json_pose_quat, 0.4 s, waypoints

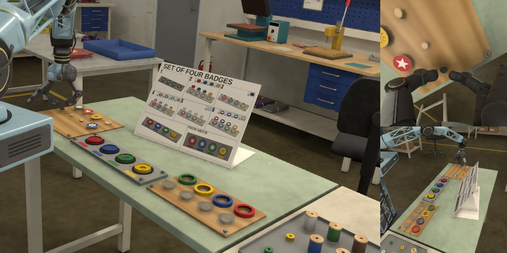R 806 476 32, -1 0 -100, -57 82 0, 22, tips 0 -24 158, 30 125 157, 0 21 160, -30 125 157. Camera -482 -787 615, 83 43 -34, 49 -87 9
{"arm": {"position": [0.806, 0.476, 0.032], "rotation": [0.003, 0.301, -0.954, 0.000], "gripper": 0.022, "thumb": [0.000, -0.024, 0.158], "index": [0.030, 0.125, 0.157], "middle": [0.000, 0.021, 0.160], "ring": [-0.030, 0.125, 0.157]}}

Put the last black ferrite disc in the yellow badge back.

{"arm": {"position": [0.808, 0.478, 0.012], "rotation": [0.003, 0.300, -0.954, 0.000], "index": [0.030, 0.124, 0.157], "ring": [-0.030, 0.125, 0.156]}}
